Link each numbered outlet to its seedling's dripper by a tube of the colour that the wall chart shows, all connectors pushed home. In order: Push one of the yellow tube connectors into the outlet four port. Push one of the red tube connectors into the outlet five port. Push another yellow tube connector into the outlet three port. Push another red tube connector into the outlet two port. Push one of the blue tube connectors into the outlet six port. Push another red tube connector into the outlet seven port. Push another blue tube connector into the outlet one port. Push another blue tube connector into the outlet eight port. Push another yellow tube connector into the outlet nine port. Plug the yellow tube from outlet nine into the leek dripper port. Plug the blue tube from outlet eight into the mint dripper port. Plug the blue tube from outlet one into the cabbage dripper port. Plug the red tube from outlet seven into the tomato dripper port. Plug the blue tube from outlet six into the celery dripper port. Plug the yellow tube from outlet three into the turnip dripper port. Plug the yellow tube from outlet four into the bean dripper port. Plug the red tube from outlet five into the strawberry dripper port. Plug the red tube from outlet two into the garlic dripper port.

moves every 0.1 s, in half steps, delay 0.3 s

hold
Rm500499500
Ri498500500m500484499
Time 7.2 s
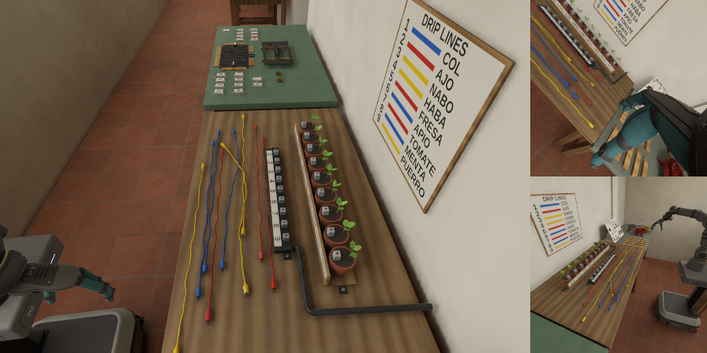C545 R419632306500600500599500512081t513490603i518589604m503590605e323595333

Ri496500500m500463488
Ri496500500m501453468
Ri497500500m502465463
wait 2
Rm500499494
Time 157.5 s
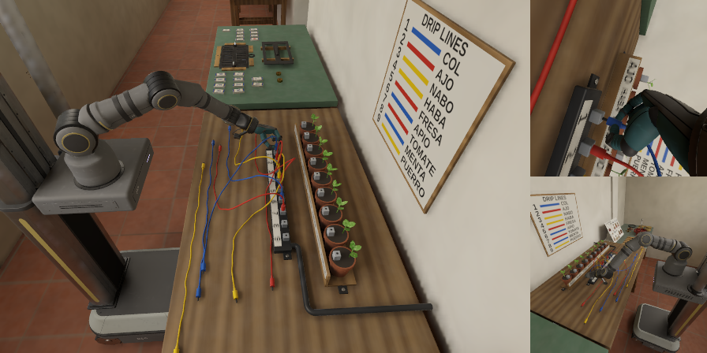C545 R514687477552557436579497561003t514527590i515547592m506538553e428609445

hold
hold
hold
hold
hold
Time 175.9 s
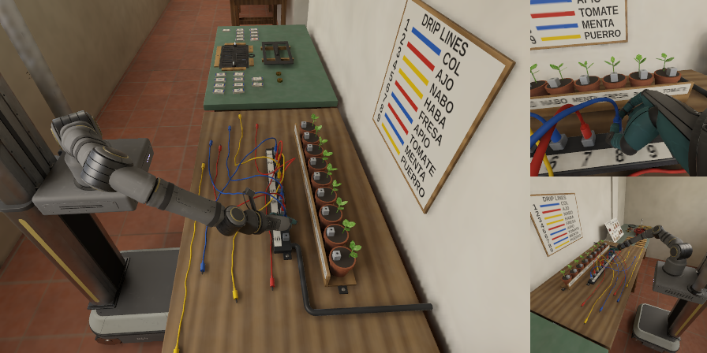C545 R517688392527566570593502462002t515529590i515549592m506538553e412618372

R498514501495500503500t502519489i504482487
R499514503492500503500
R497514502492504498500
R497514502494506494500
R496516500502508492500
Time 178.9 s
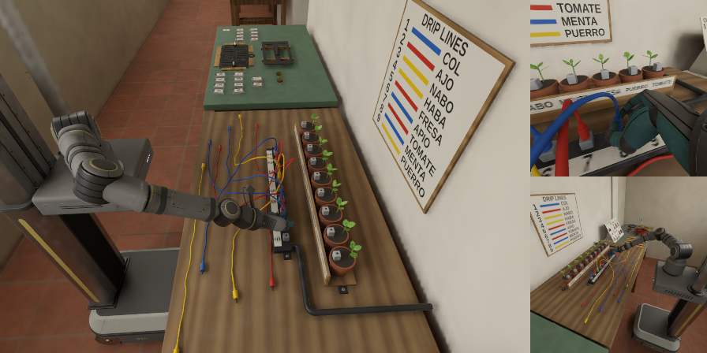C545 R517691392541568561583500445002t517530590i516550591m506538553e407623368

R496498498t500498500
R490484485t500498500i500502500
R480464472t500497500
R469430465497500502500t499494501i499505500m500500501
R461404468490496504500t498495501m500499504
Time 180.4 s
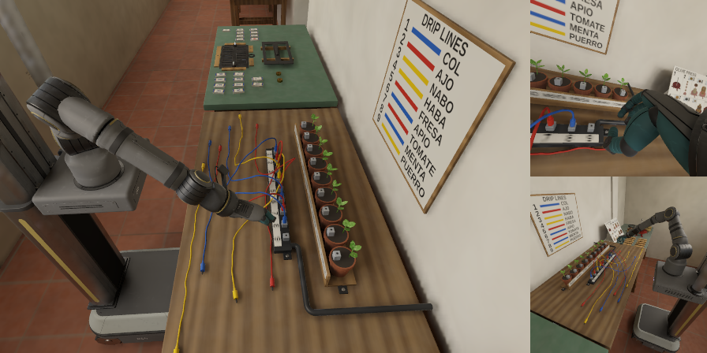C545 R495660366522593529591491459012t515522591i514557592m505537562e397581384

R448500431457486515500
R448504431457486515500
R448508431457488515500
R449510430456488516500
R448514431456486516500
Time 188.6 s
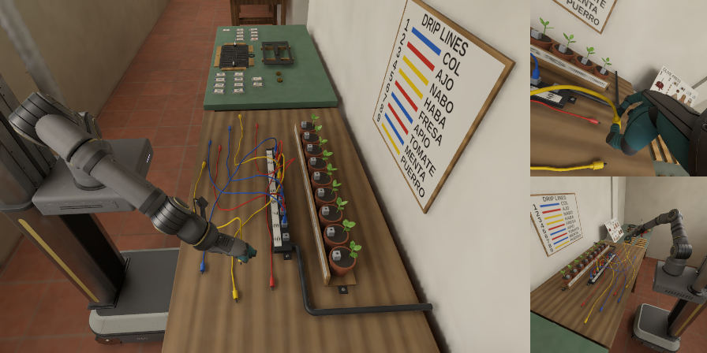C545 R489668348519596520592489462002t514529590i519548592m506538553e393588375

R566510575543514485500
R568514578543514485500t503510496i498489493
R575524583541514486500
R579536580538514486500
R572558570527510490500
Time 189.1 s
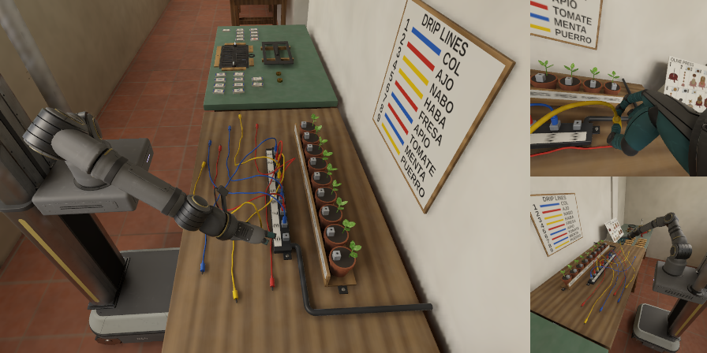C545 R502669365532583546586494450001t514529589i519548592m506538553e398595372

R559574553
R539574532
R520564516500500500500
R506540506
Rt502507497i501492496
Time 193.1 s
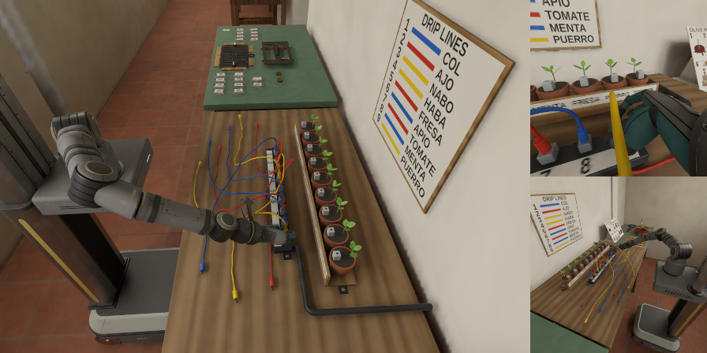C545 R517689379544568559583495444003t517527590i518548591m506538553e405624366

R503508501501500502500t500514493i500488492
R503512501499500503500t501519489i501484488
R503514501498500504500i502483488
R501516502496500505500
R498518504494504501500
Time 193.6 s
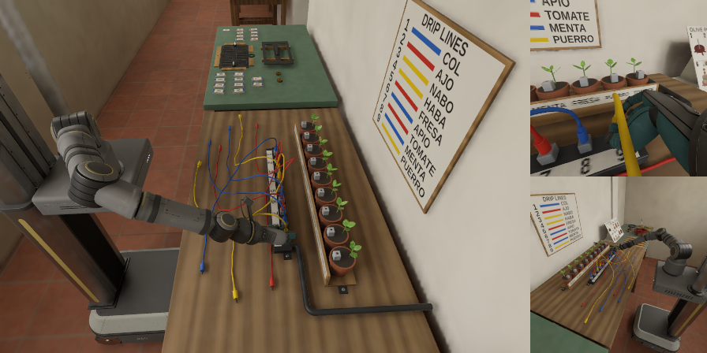C545 R517689379544568559583495444003t517527591i516548591m506538553e406623367

R499518506491506496500
R496518505497508492500
R498518504505510492500
R498516501511510498500
R498518501512510504500
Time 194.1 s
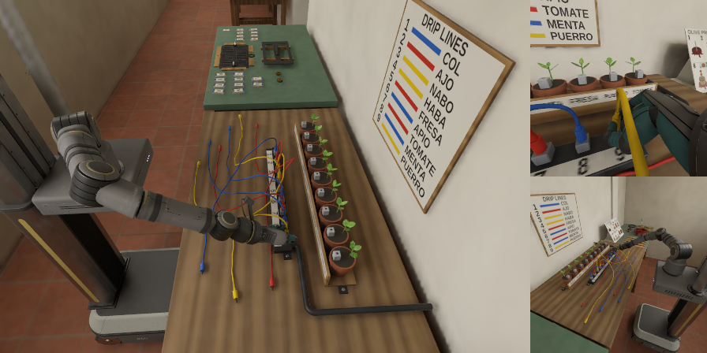C545 R517690378546570555581492442002t520528590i515548591m506538553e405625366

R499518503509510511500
R502518503501510513500
R502518503494510513500
R501518506488510507500e509494506
R500520507491510501500
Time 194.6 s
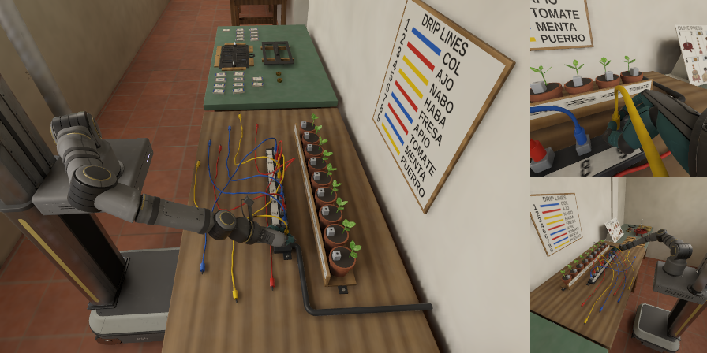C545 R517691378549567555577497436002t521528590i515548591m506538553e405624366

R497518507494510494500
R498518504501510494500
R498518504505510497500
R499516503
hold
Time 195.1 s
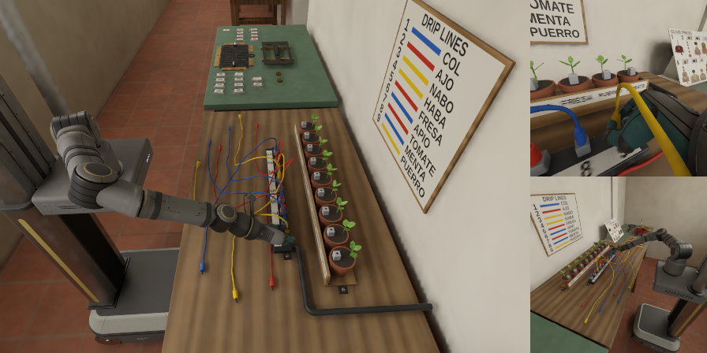C545 R517691378553570548572493430001t521529590i515548591m506538553e404626365

R499516503
hold
hold
hold
hold
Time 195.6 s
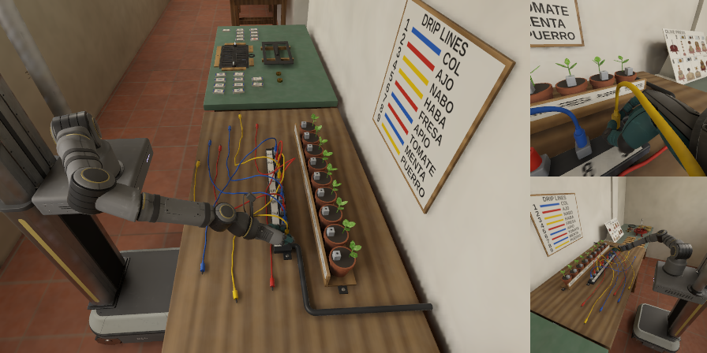C545 R517691378555569548569494428001t521529590i515548591m506538553e403627365

hold
hold
hold
hold
hold
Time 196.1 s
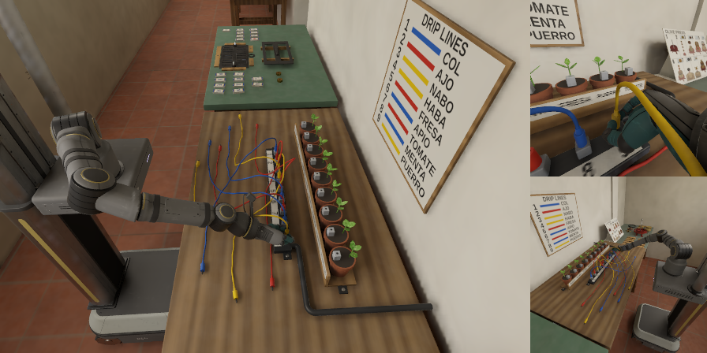C545 R517691378555569548569494428001t521529590i515548591m506538553e403627365

hold
hold
hold
R500516504494496506500
R501516506488492510500
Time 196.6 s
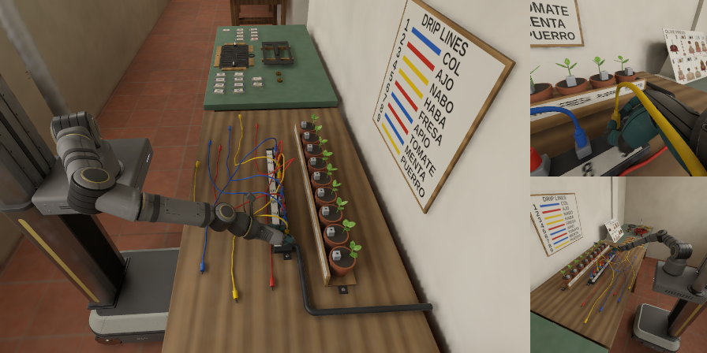C545 R517691378555569548569494428001t521529590i515548591m506538553e403627365

R500516507484490505500
R500518507487488499500
R499518506494486490500
R498518504501486487500
R498514501507488489500
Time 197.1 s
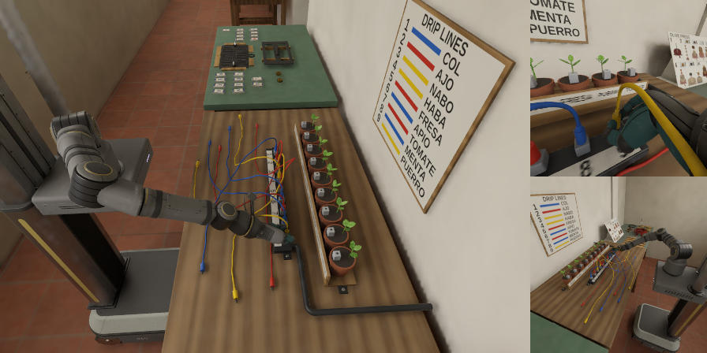C545 R517691378552573545573490432001t522529589i515548591m506538553e405624366

R498512501513488494500
R498514501515488502500
R500512500513486509500
R501512502507486515500
R501512502500488514500
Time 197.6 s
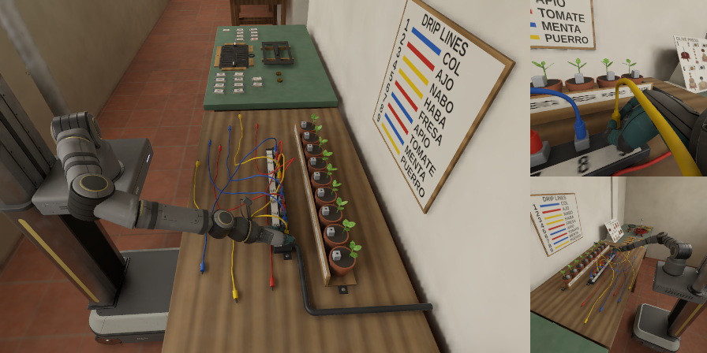C545 R517692378552567553578488438001t521529590i515549591m506538553e402632364

R500512504495492508500
R500512504493496500500
R499510503495498496500
hold
hold
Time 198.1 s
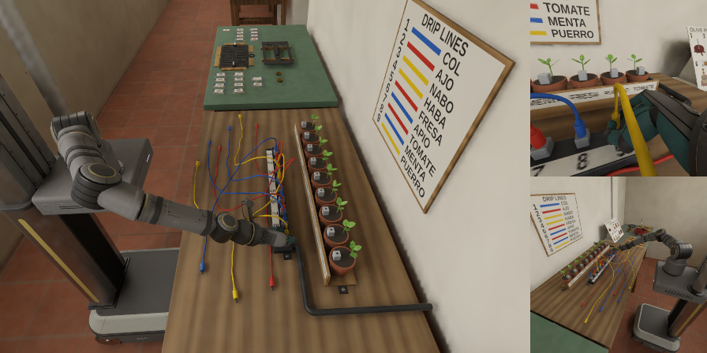C545 R517692378544570556583492444001t521529590i515548591m506538553e406626366

hold
R499506503t498514492i503487492
R499502503500500500500t499505498i501495498
Rt500499500i500501500
R498498501t500498500
R490486492t500498500i500502500
R480466479t500497500i500502500
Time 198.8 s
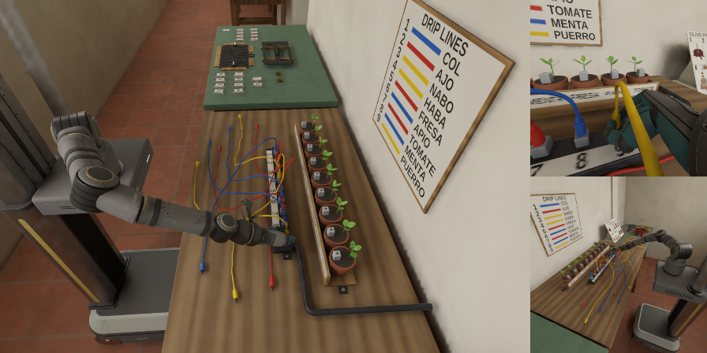C545 R517692378546570555582490444002t522529590i515549591m506538553e404627366

R469434472t498495500i499506500m500500501
R460410478t496495500m500499505
R459396507500498500500t494497500m500500505
R462394538501496502500m500500505
R468400570501492502500t497500500m500500505
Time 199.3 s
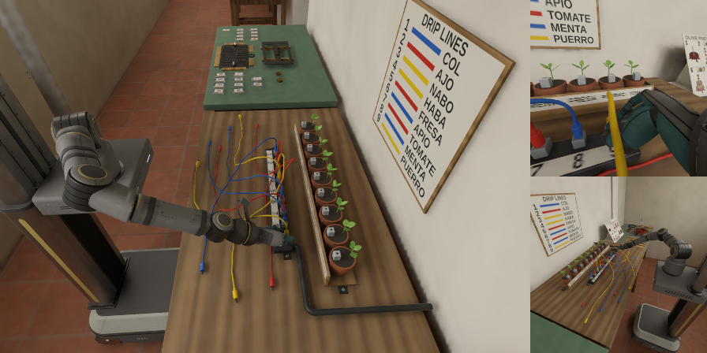C545 R514686375546570555582490444009t521524590i515554591m506538553e400619364

R473410588502490503500t498500500
R475424603502486503500m500500503
R473438611502486503500
R473452619502484503500
R473464623503484505500
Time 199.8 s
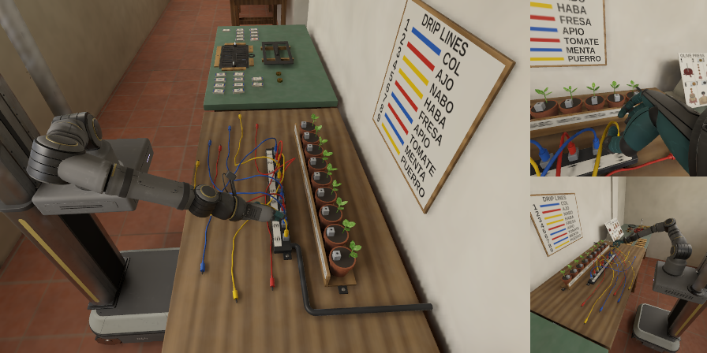C545 R506665386543570557585491447012t515522590i514556591m506537561e393599367

R473474626503484505500
R472482629503484505500
R469488628502484503500
R469492628502484503500
R470496630502484503500
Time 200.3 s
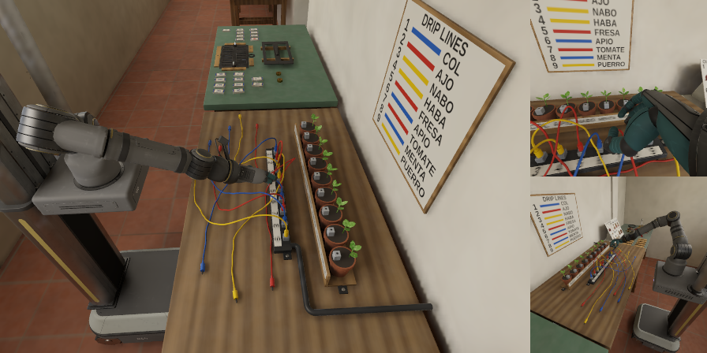C545 R500656411535570562590494457012t515522590i514556591m506537562e393588374

R472498629503484505500e529490527
R473498626502486503500e532492529
R472498621502488503500e534494531
R476498605501490502500
R479500584502492503500
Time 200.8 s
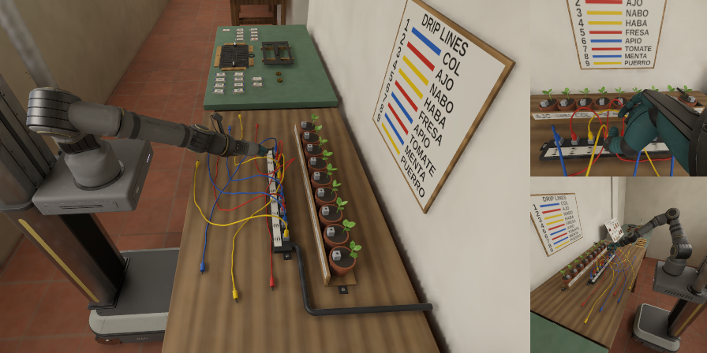C545 R493654439525570567594497467012t515522590i514556591m506537562e398585381

R487500551
R494500525
hold
hold
hold
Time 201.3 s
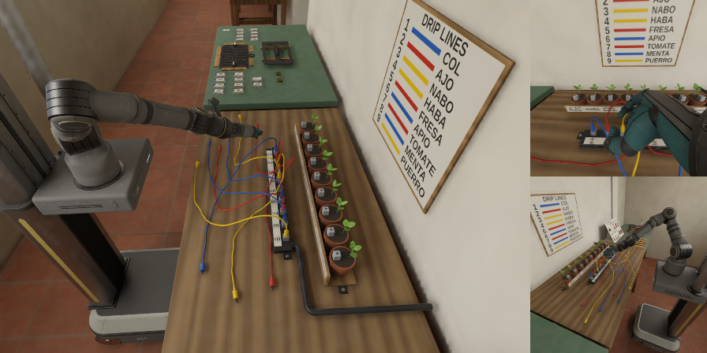C545 R489654457520570569596499473012t515522590i514556591m506537562e403584386

hold
hold
hold
R501500497
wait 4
B502495500
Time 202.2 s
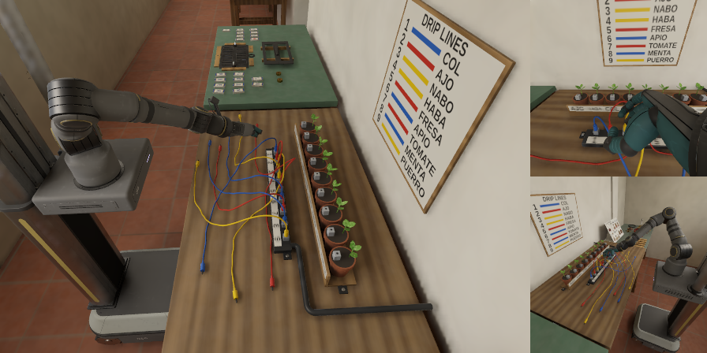C545 R489654457520570569596500473012t515522590i514556591m506537562e403584386

B505485500
B509473500
B513463500
B516455500
B518447500
B520441501
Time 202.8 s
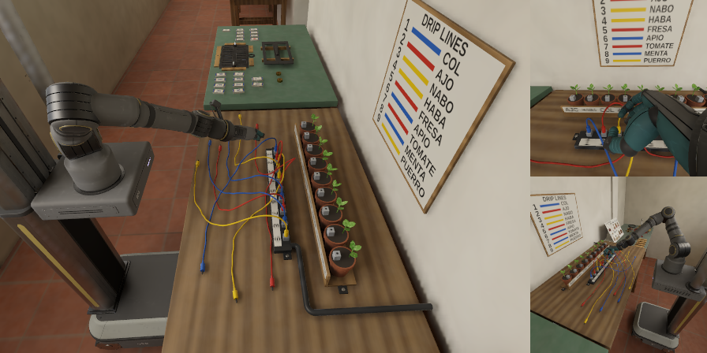C545 R492654448520570569596499473012t515522590i514556591m506537562e407584376

B522436501
B523434500
B523434500
B522437500
B520440500
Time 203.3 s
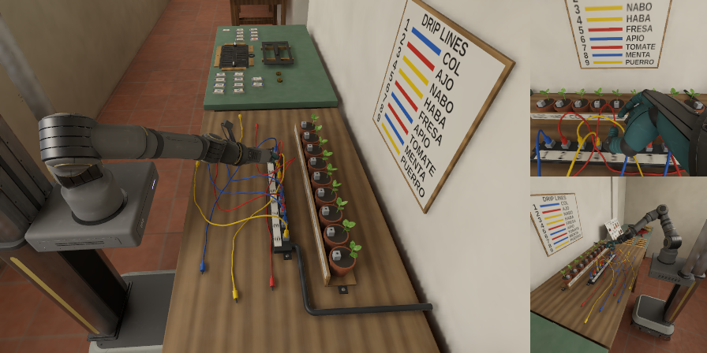C545 R505654418520570569596500473012t515522590i514556591m506537562e419584346

B518446500
B516453501
B513462501
B510472500
B506483500
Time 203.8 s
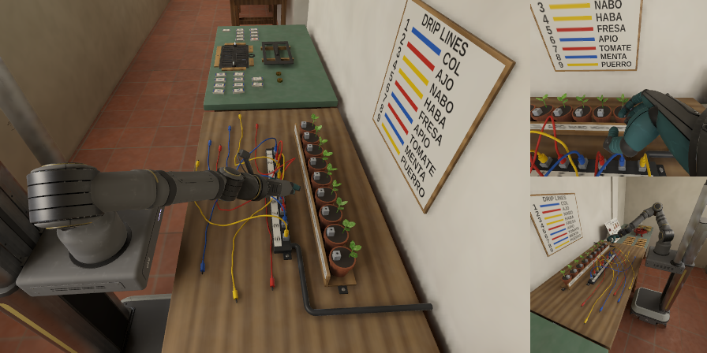C545 R517654387520570569596500473012t515522590i514556591m506537562e431584318

hold
hold
hold
hold
hold
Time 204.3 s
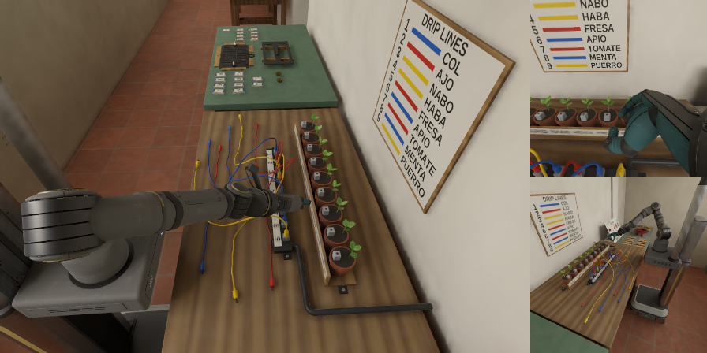C545 R520654381520570569596500473012t515522590i514556591m506537562e434584310

R486500518500498500500
R476502541501496502500
R484502572501494502500
R501504592501492502500
R494504610501488502500
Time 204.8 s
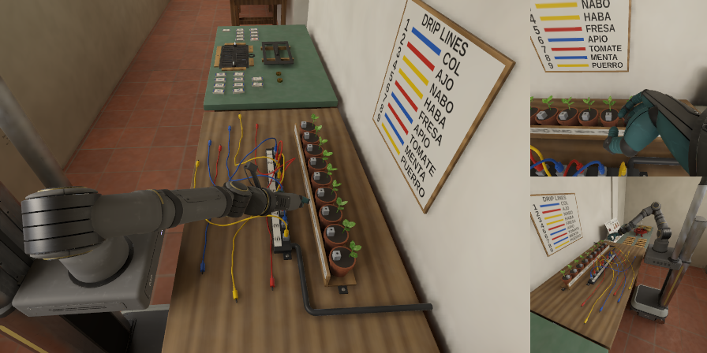C545 R518654384519570569597500474012t515522590i514556591m506537562e434584310

R471506620502486503500e546510551
R446506621502486503500
R433508620502486503500
R425510618502486503500
R420514614502486503500
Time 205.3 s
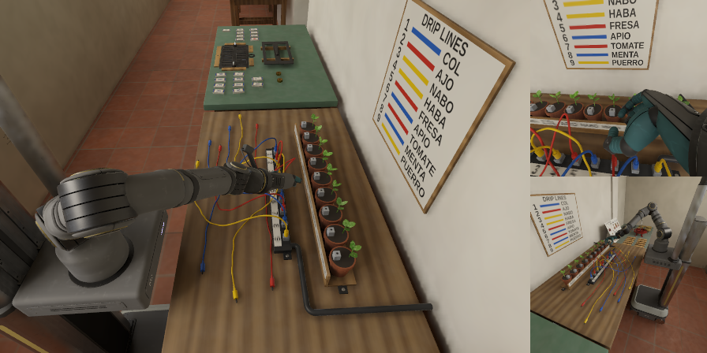C545 R513656406512569571598502482012t515522590i514556591m506537562e443585320

R414518608504486502500e537524548
R410522601504486502500e540530548
R407530596502486503500e542536552
R404538591502488503500
R405552586502488503500
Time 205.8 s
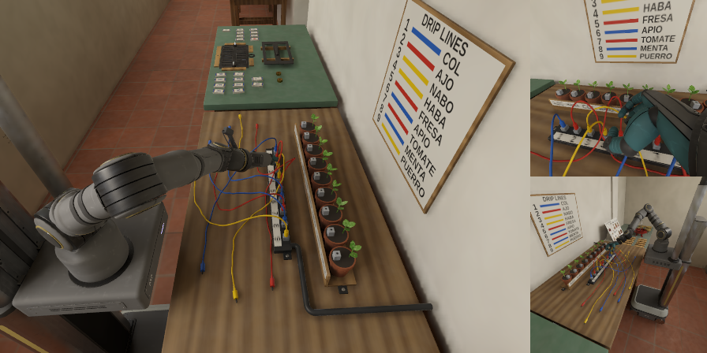C545 R494659432502568573600504493012t515522590i514556591m506537562e451588331

R407562577502488503500
R409572569501490502500
R406578561501490502500
R399576549e523572575
R390570539501494502500
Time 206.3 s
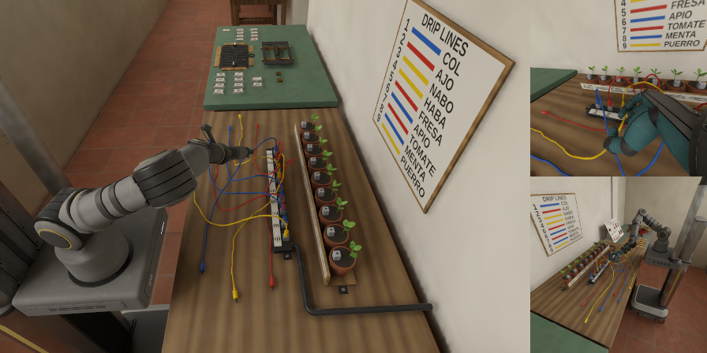C545 R476670448495567574600506501012t515522590i514556591m506537562e459598345

R379556526
R374548518
R378550513e492554578
R391556511
R420560512
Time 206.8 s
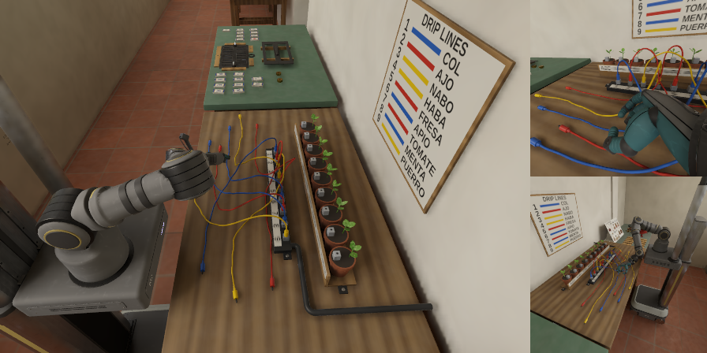C545 R452684457492567574600507504012t515522590i514556591m506537562e462611361

R451556509
R478538507
hold
hold
hold
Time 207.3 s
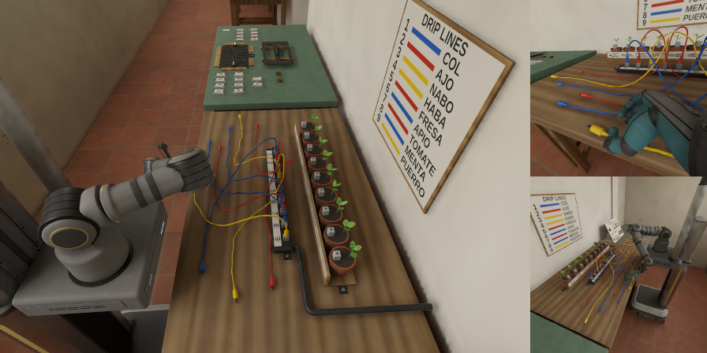C545 R436696459492567574600507504012t515522590i514556591m506537562e459622374

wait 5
R499502513500504500500
R495506527500510500500
R493514542500514500500
R494520544500516500500
R497524533502512499500
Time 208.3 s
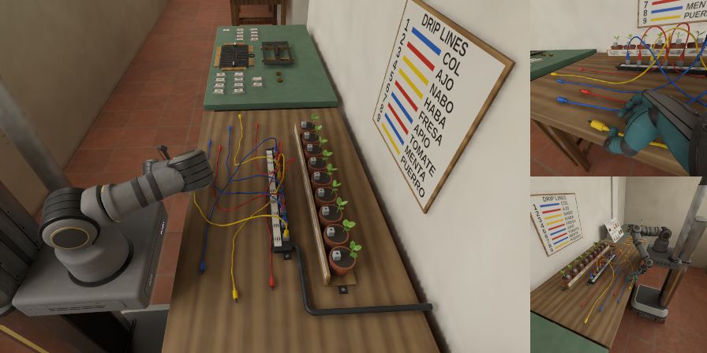C545 R436697460493567574600507503012t515522590i514556591m506537562e458623377

R499524517
R500516504
hold
hold
Ri500501501m499500501
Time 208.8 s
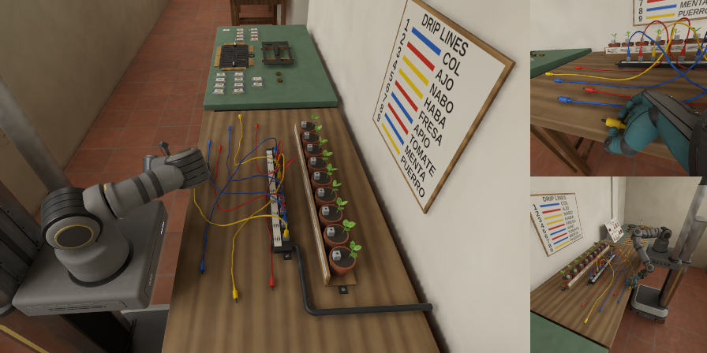C545 R435701468499567574600506495012t515522590i514556591m506537562e454628383

hold
R502502499
hold
Rt500503501i500497501
Rt500504500i500496500
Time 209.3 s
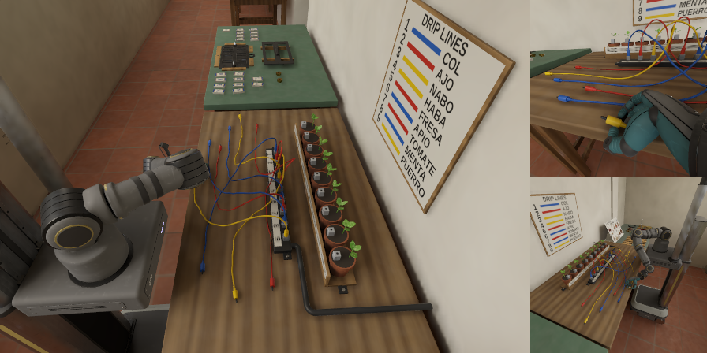C545 R435701468500567574600506495011t515522590i515556591m505537562e454629384

Rt500504500i500495500
Rt500503500i500495500
Ri500495500
Rt500497500i501495500
Ri501495500
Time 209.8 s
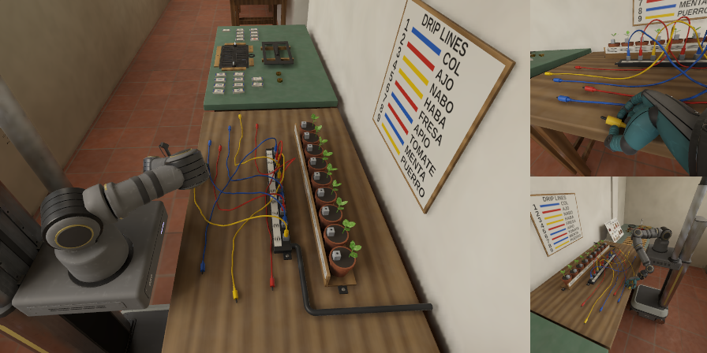C545 R435701468500567574600506495006t515526590i515553591m505537562e454629384

Rt500501499i500498499
Rt500505499i500497498m501500499
Rt501508498i501495497m501500497
hold
Rt501507497i501494497m500500497
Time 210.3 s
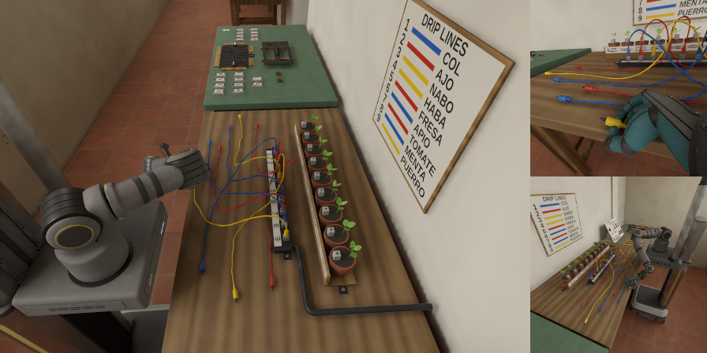C545 R435701468500567574600506495005t515525590i515548592m505536562e454629384

hold
R499500498501500502500m500500497
hold
hold
R501496497m500500498
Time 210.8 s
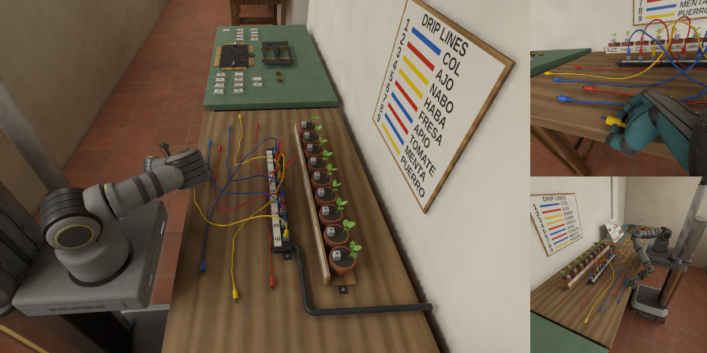C545 R435701468500567574600506495002t515527590i515547591m505537558e454629384

R501478497t501510496i502491496m500500498
R503454498t501512495i502489494m500500498
R511420491497500499500t501508496i501492496m500500498e516454473
R522396482492498498500t500505498i499495498e519436459
R539382468481496496500t501505498m500501498e522416441
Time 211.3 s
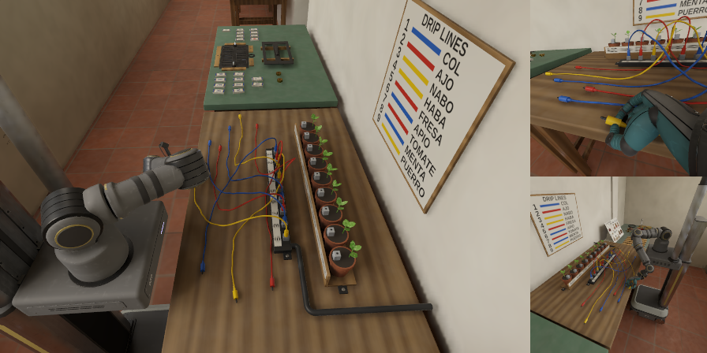C545 R435699468499567575600507495002t515527590i517547592m505537555e454627383

R552378458472494494500t501507497i501494497e516402431
R562380449463492490500t501508496i501493495e509398421
R566384444460492489500t501509496i502492495e499402420
R570390439455490488500t501510495i502491494e492412420
R576398436455490488500t501511495i502490494e487424423
